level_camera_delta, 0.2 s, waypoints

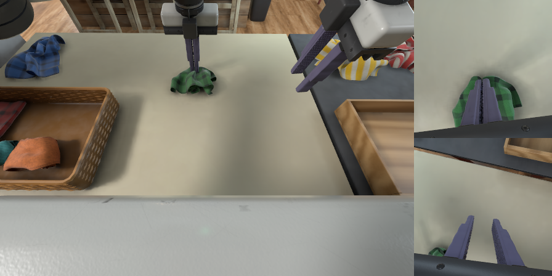R 203 241 289, -3 97 22, 8 23 -97, 36. L -40 340 457, 0 100 9, 100 0 0, 2. Base. Head 0 60. Camera 1144, 0 87 50, 100 0 0

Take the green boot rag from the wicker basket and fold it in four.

R487503501502511508500 L500498501500500500522 B500500500
